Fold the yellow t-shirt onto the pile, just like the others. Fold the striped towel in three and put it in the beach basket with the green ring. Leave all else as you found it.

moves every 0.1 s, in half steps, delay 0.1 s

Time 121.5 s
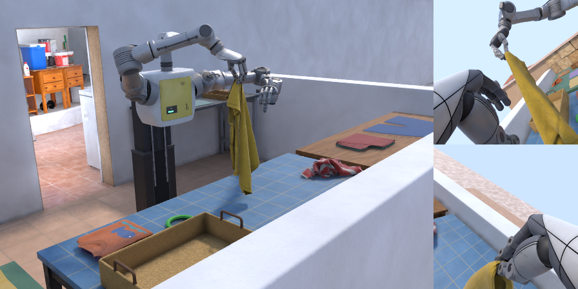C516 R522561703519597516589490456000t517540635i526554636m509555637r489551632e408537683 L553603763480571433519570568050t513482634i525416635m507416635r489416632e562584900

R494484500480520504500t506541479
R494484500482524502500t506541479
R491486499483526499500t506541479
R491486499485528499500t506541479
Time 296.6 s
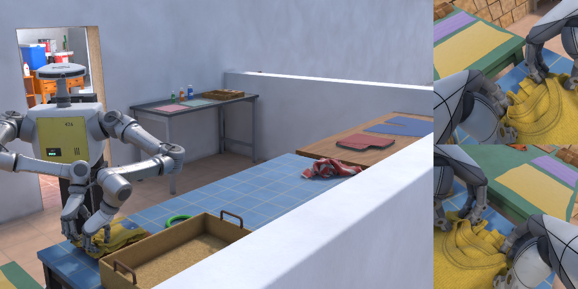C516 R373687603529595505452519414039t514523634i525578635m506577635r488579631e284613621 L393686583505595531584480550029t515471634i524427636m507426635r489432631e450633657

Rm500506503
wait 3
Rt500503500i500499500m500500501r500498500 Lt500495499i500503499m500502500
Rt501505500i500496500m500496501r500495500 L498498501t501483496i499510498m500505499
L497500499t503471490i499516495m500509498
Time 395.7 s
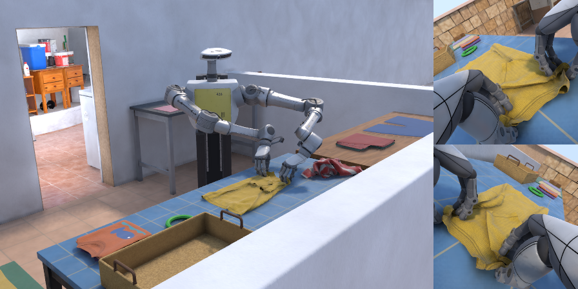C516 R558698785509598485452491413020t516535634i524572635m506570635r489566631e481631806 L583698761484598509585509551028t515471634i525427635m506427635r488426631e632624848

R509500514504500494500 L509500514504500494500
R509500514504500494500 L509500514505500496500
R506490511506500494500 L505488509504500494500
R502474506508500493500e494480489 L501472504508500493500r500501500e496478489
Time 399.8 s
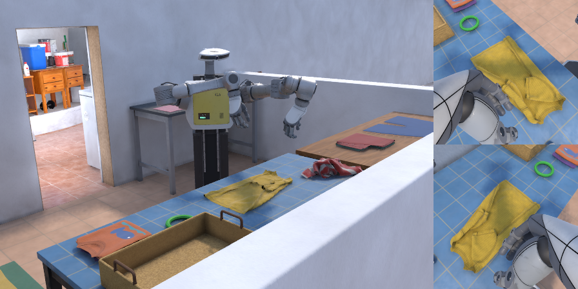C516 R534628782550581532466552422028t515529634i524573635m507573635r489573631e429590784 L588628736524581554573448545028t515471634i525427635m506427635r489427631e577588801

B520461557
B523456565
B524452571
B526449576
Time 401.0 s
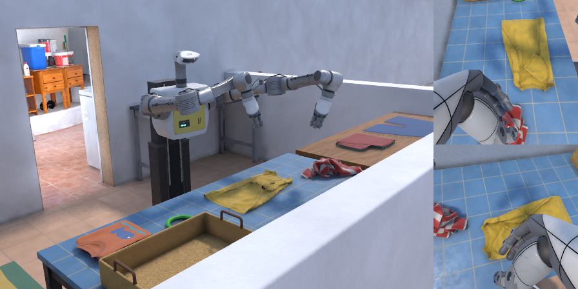C516 R550628787522581555517552416028t515529634i524573635m507573635r489573631e462589729 L620628780488580558533448579028t515471634i525427635m506427635r489427631e575588827

B512476536
B508483524
B504491512
hold
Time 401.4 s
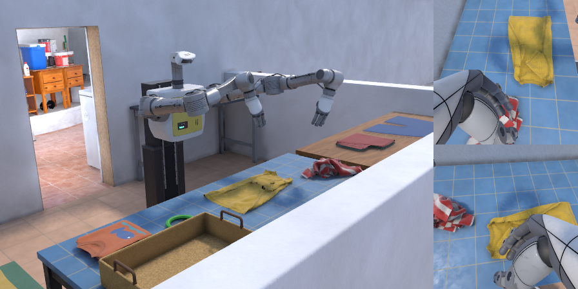C516 R552628788517581557525552418028t515529634i524573635m507573635r489573631e472589722 L623628788483580557526448581028t515471634i525427635m506427635r489427631e573588832

hold
hold
hold
hold
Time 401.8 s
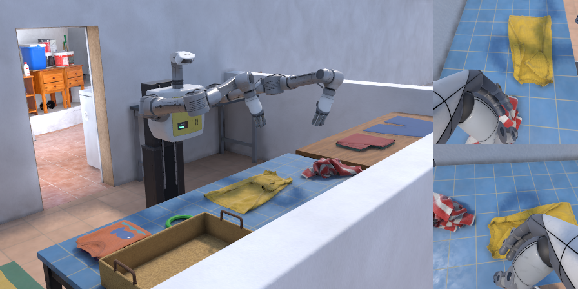C516 R552628789517581557526552418028t515529634i524573635m507573635r489573631e472589721 L623627789483581557526448582028t515471634i525427635m506427635r489427631e572588832

hold
hold
hold
R491510478496496499500t500498500i500501500m500501500r500502500 L479510492494494496500t500502500i500498500m500498500r500498500
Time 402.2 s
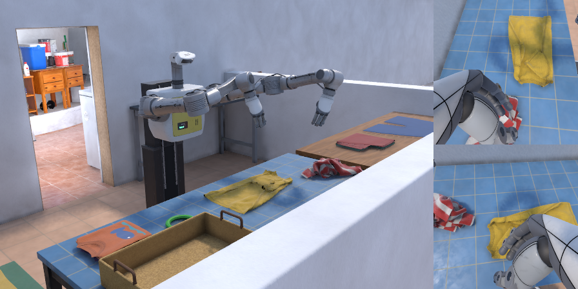C516 R552628789517581557525552418028t515529634i524573635m507573635r489573631e472589721 L623628788483580557526448581028t515471634i525427635m506427635r489427631e572588832

R486522452492492501500t499495500i500504500m500505500r500505500 L462522481491490492500t499505500i500495500m500495500r500494500e539514586
R485530440492492501500t499493500i500507500m500507500r500507500 L455528479489488493500t499507500i500493500m500493500r500493500e529512577
R482534430489490499500 L450532470487484492500i500495500
R478540419487488498500 L444536463484480490500
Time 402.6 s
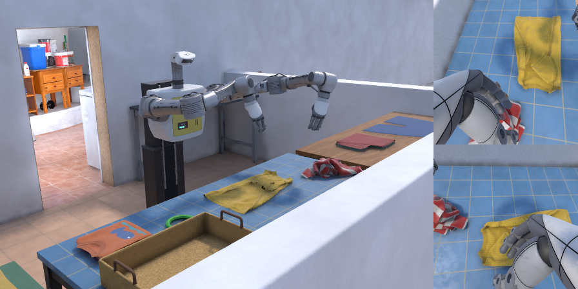C516 R550633779514584553530548417038t514524634i524578635m507578635r489579631e468592717 L616633784483584551517452586039t514477634i525422635m507422635r489421631e578589846

R477542415485488499500 L441538460482480491500
R477542415485488501500 L441540462482480491500
R479542416485488501500 L441542462482480489500
R479544416485488501500 L443542462482480489500
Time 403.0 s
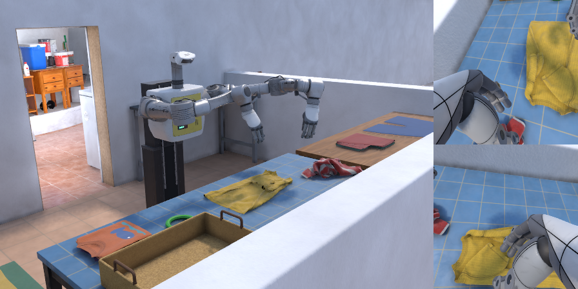C516 R545641762510588546537540416042t514522634i525580635m507580635r489580631e458597709 L606641776483590540503460591042t514478634i525420635m507420635r489420631e582594859

R477542417485488499500 L443542460482480491500e504518520
R477542415485488499500 L441540460484480488500
R477542415485488499500e455518479 L441540460484480488500
R479542414485488499500e456514481 L441542462482480489500
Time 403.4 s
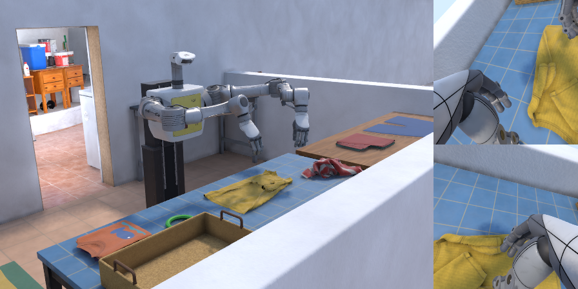C516 R541652741506593536546530416042t514522634i525580635m507580635r489580631e447602703 L593651766487596526485473595042t514478634i525420635m507420635r489420631e583597865

R479542416485488499500 L443542462482482491500
R477542417485488501500 L443542462484482490500
R477546417485488501500 L441544462484482488500
R479544414485488499500 L441542462484482488500
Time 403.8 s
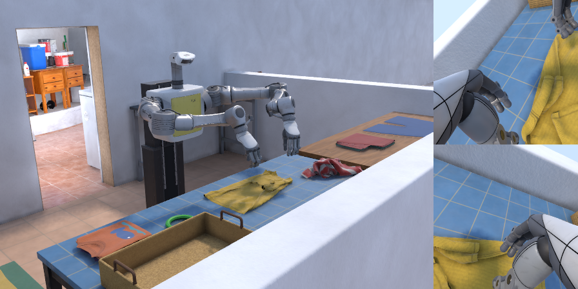C516 R536662723502596526554521418042t514522634i525580635m507580635r489580631e437606699 L581661757492599513470486594042t514478634i525420635m507420635r489420631e583603865

R477542417485488499500 L443542462484480488500
R477542417485488499500 L443542460484480488500
R477544417485488499500e466516492 L441542462484482488500e493538473
R479544416485488499500 L443544462484482490500e485564452
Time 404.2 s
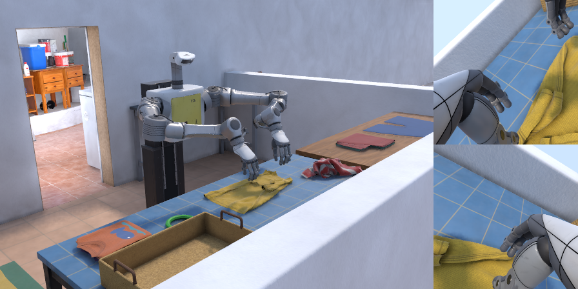C516 R532670706501599517561513422042t514522634i525580635m507580635r489580631e428611696 L571669749499600502457498590042t514478634i525420635m507420635r489420631e583614859

R479542416485488499500 L443542460484482488500
R479544416485488499500 L443546462484480488500
R477542417485488499500 L443542462484480488500
R480540425487488498500 L447540465484482490500
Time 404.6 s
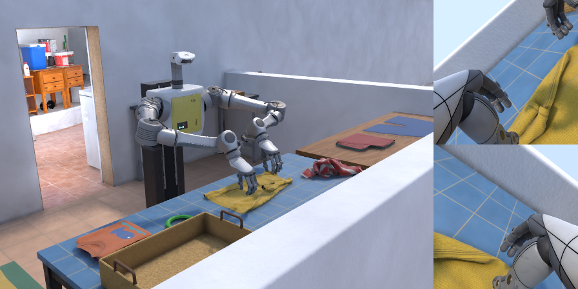C516 R527682685500600505569504427042t514522634i525580635m507580635r489580631e421614695 L558680739508599489444514582042t514478634i525420635m507420635r489420631e579628849

R487524454491492499500 L466524479489490493500
hold
hold
hold
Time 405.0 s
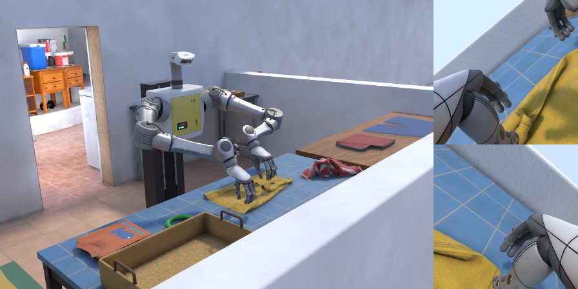C516 R525686676500600500572500431042t514522634i524580635m507580635r489580631e418617695 L552684735513598483440521577042t514478634i525420635m507420635r489420631e574637842

hold
hold
hold
R502498506 L501498504
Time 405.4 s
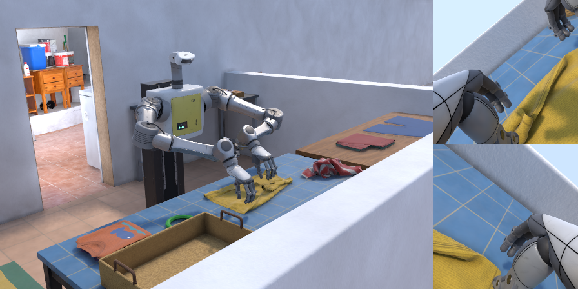C516 R525686676500600500572500431042t514522634i524580635m507580635r489580631e418617695 L553684735513598483440521577042t514478634i525420635m507420635r489420631e574637842

hold
hold
hold
R499510503 L500512500e497504497
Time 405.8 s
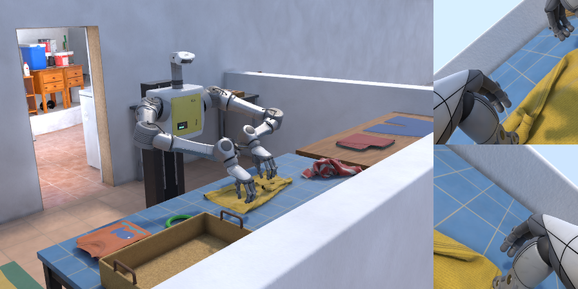C516 R526686677500600500572500431042t514522634i524580635m507580635r489580631e418617695 L553684735513598483440521577042t514478634i525420635m507420635r489420631e574637842

R499522503 L500524500e494510496
R501528502 L497528499e495512497
R500528500 L497526499e492516496
R499528503 L498526501e492518496
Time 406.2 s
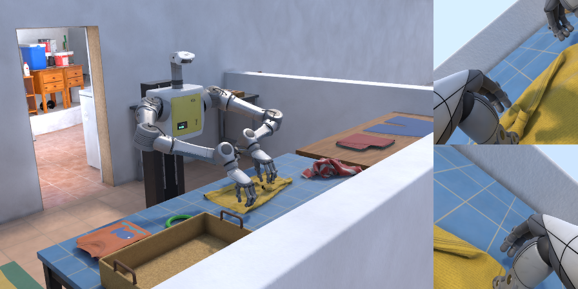C516 R526691677500600500572500431042t514522634i524580635m507580635r489580631e419620695 L553689734513598484440521577042t514478634i525420635m507420635r489420631e573639842

R497528503 L500526500500500500500
R498526501 L498528501
R498524501500502500500e514514504 L497524499
R499516503 L498514501
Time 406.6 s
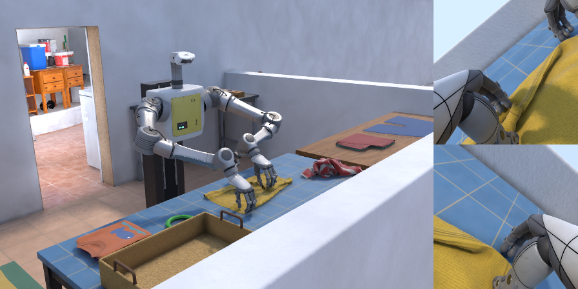C516 R525698676500600500572500430042t514522634i524580635m507580635r489580631e419624696 L552695734513598484440521577042t514478634i525420635m507420635r489420631e572642841

hold
hold
L501498502
hold
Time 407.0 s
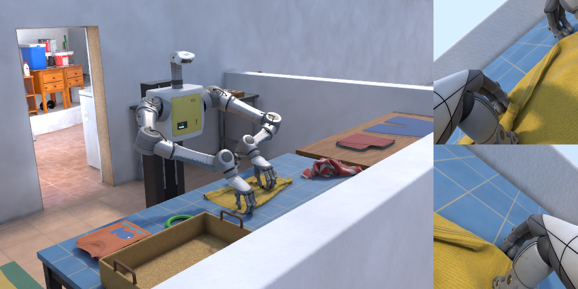C516 R525699677500600500571500430042t514522634i524580635m507580635r489580631e420624696 L552696734513598484440521577042t514478634i525420635m507420635r489420631e571644841

Rt501504500i500498500m500498500r500499500 Lt501496500i500502500m500502500r500502500
Rt501507500i500495500m500495500r500495500 Lt501493500i500505500m500505500r500505500
R497498503 Lt501493500m500505500
R497500503t501505500i500495500m500495500r500495500 L501500502t501495500i500505500m500505500r500505500
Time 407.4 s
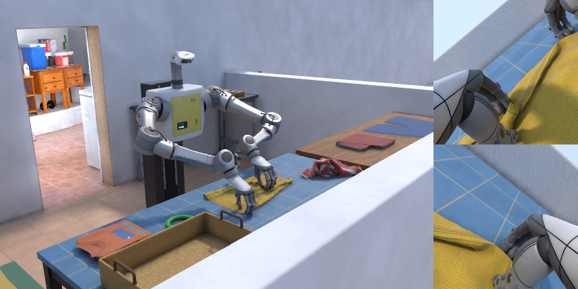C516 R525699677500600500571500430037t514524634i524578635m507578635r489579631e420624696 L552696734513598484440521577037t514475634i525422635m507422635r489422631e571644841

R497500503t501505500i500495500m500495500r500495500 Lt501495500i500505500m500505500r500505500
R497500505i500495500m500495500r500495500 Lt501496500i500505500m500505500r500505500
Rt501505500i500495500m500495500r500495500 Lt501496500i500505500m500505500r500505500
R497500505t501504500i500495500m500495500r500495500 Lt501496500i500505500m500505500r500505500
